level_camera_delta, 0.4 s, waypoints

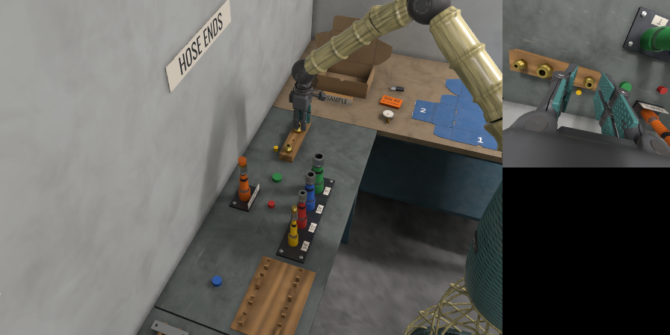R 149 1205 1398, 1 100 -2, -39 -1 -92, 38. Base. Camera 1388, -3 72 69, 100 4 0

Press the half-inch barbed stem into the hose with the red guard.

R520553657501500500500
